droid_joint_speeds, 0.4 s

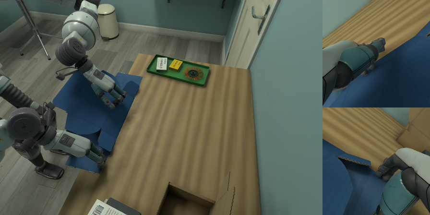R joints 49 53 -51 119 23 -72 59, 625 -219 821, 1 1 -100, 100 -3 1, 101, tips 20 -3 153, 30 118 154, 6 119 153. L joints 71 40 -76 120 23 -84 74, 605 50 843, -2 1 -100, -100 3 2, 0, tips 83 -118 98, 33 -101 130, 7 -102 134. Torso joints 495. Base. Camera 972 -471 1529, -14 61 -78, 97 23 0

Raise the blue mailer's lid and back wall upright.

[0.00, 0.00, 0.00, 0.00, 0.00, 0.00, 0.00, 0.17, 0.000, 0.000, 0.000, 0.000, 0.000, 0.000, 0.000, 0.000, 0.000, -0.02, 0.00, -0.01, -0.02, -0.03, 0.02, 0.00, 1.00, 0.000, 0.000, 0.000, 0.000, 0.000, 0.000, 0.000, -0.003, 0.002, -0.001, 0.000, 0.000, 0.000]
